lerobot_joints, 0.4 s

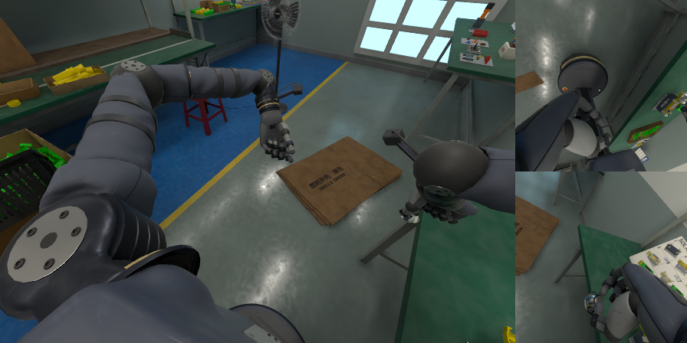R joints 110 25 -108 115 72 -95 124, 502 -100 161, 0 0 -100, 81 -59 0, 4, tips 18 32 107, 19 58 108, 6 44 69, -9 41 61, -21 40 55. L joints 100 53 -111 80 150 -91 74, 464 202 198, -59 -81 0, 1 0 100, 5, tips 15 -33 124, 15 -62 125, 6 -44 74, -10 -40 66, -21 -39 60. Torso joints 636. Base. Head 37 48. Camera 116 47 546, 53 40 -75, 60 -80 0
{"right_j1.pos": 110.3, "right_j2.pos": 24.9, "right_j3.pos": -108.4, "right_j4.pos": 114.7, "right_j5.pos": 71.9, "right_j6.pos": -94.7, "right_j7.pos": 124.1, "right_grip.pos": 4, "right_thumb_x.pos": 18.1, "right_thumb_y.pos": 32.5, "right_thumb_z.pos": 106.9, "right_index_x.pos": 18.8, "right_index_y.pos": 58.4, "right_index_z.pos": 108.5, "right_middle_x.pos": 6.5, "right_middle_y.pos": 43.6, "right_middle_z.pos": 68.6, "right_ring_x.pos": -9.5, "right_ring_y.pos": 41.2, "right_ring_z.pos": 61.1, "right_little_x.pos": -21.2, "right_little_y.pos": 40.2, "right_little_z.pos": 55.2, "left_j1.pos": 100.0, "left_j2.pos": 53.3, "left_j3.pos": -111.4, "left_j4.pos": 80.2, "left_j5.pos": 150.0, "left_j6.pos": -91.4, "left_j7.pos": 74.1, "left_grip.pos": 5, "left_thumb_x.pos": 14.9, "left_thumb_y.pos": -32.7, "left_thumb_z.pos": 124.0, "left_index_x.pos": 15.3, "left_index_y.pos": -62.1, "left_index_z.pos": 125.5, "left_middle_x.pos": 6.2, "left_middle_y.pos": -43.8, "left_middle_z.pos": 74.3, "left_ring_x.pos": -10.0, "left_ring_y.pos": -40.0, "left_ring_z.pos": 66.1, "left_little_x.pos": -21.2, "left_little_y.pos": -39.1, "left_little_z.pos": 59.6, "t1.pos": 636.4, "forward.pos": 0.0, "left.pos": 0.0, "turn_left.pos": 0.0, "pan.pos": 36.9, "tilt.pos": 48.1}

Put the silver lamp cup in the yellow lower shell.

{"right_j1.pos": 110.6, "right_j2.pos": 25.0, "right_j3.pos": -108.3, "right_j4.pos": 115.4, "right_j5.pos": 72.0, "right_j6.pos": -94.9, "right_j7.pos": 124.6, "right_grip.pos": 0, "right_thumb_x.pos": 18.2, "right_thumb_y.pos": 34.7, "right_thumb_z.pos": 105.6, "right_index_x.pos": 19.2, "right_index_y.pos": 55.4, "right_index_z.pos": 107.1, "right_middle_x.pos": 6.5, "right_middle_y.pos": 43.6, "right_middle_z.pos": 68.5, "right_ring_x.pos": -9.5, "right_ring_y.pos": 41.4, "right_ring_z.pos": 61.0, "right_little_x.pos": -20.4, "right_little_y.pos": 40.2, "right_little_z.pos": 55.9, "left_j1.pos": 100.3, "left_j2.pos": 53.8, "left_j3.pos": -111.4, "left_j4.pos": 81.2, "left_j5.pos": 149.9, "left_j6.pos": -91.1, "left_j7.pos": 74.4, "left_grip.pos": 6, "left_thumb_x.pos": 14.7, "left_thumb_y.pos": -32.0, "left_thumb_z.pos": 124.0, "left_index_x.pos": 15.1, "left_index_y.pos": -62.1, "left_index_z.pos": 125.5, "left_middle_x.pos": 6.2, "left_middle_y.pos": -43.7, "left_middle_z.pos": 74.4, "left_ring_x.pos": -10.1, "left_ring_y.pos": -40.1, "left_ring_z.pos": 66.1, "left_little_x.pos": -21.0, "left_little_y.pos": -39.0, "left_little_z.pos": 59.7, "t1.pos": 636.4, "forward.pos": 39.4, "left.pos": 0.0, "turn_left.pos": 0.1, "pan.pos": 36.8, "tilt.pos": 48.1}
